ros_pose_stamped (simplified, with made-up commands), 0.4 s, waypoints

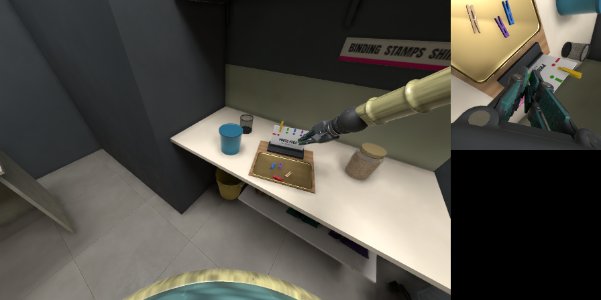R 778 -324 170, 53 30 -79, 75 27 61, 7. Camera 135 6 622, 77 6 -64, 8 -100 0
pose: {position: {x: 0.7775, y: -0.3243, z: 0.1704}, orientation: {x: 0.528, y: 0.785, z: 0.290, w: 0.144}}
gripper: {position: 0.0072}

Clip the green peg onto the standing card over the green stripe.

pose: {position: {x: 0.8084, y: -0.3160, z: 0.1942}, orientation: {x: 0.207, y: 0.922, z: 0.273, w: 0.180}}
gripper: {position: 0.0001}
